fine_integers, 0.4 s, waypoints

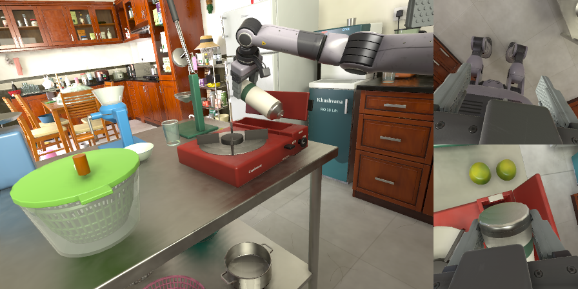R 509 -705 206, 13 -57 -81, -72 -62 32, 65. L 341 -17 350, 0 0 -100, 0 -100 0, 94. Camera 483 171 338, 16 -92 -35, -99 -12 -11
50933,-70494,20650,23996,-9688,4757,6504,34124,-1701,35006,31401,26,-2,9400

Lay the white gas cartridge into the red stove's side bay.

50005,-72696,19714,23341,-9243,4885,5527,34122,-1662,35007,31399,24,-6,9400
